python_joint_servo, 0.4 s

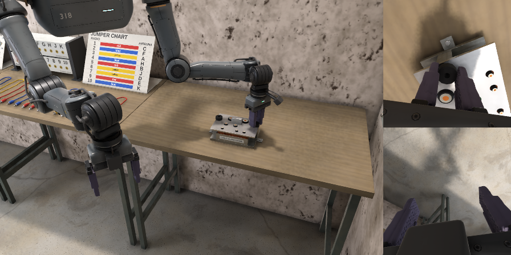R joints 29 -10 -13 78 -7 -108 23, 564 -81 219, 0 0 -100, 0 -100 0, 94. L joints 11 2 66 86 -73 -100 -164, 312 537 78, 0 0 -100, 16 -99 0, 27. Torso joints 708. Base. Camera 1197 -158 775, -76 35 -55, 43 90 -3
right.servo_j([0.503, -0.170, -0.218, 1.364, -0.128, -1.893, 0.395])
right.gripper.move(0.094)
left.servo_j([0.191, 0.041, 1.151, 1.502, -1.271, -1.738, -2.860])
left.gripper.move(0.027)
torso.move(0.708)
base.move(0.000, 0.000, 0.000)

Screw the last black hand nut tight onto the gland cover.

right.servo_j([0.504, -0.171, -0.218, 1.363, -0.128, -1.893, 0.395])
left.servo_j([0.193, 0.046, 1.151, 1.497, -1.275, -1.738, -2.869])
left.gripper.move(0.039)
